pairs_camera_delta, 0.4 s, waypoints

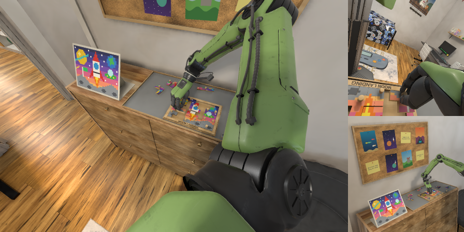R 30 -47 644, -4 69 73, -76 45 -47, 5, tips 15 37 124, 24 56 125, 6 57 125, -10 41 63. Base. Head -40 52. Camera 558, 0 -62 -79

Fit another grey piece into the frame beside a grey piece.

position x=+0 y=+7 z=+8 rotation rx=+1.0 ry=+0.0 rz=+0.0 grip=-5 thumb thumb_x=+0 thumb_y=+3 thumb_z=-1 index index_x=-1 index_y=-1 index_z=+0 middle middle_x=+0 middle_y=-1 middle_z=+0 ring ring_x=+0 ring_y=+0 ring_z=+0 | base forward=+0 left=+0 turn_left=+0.0
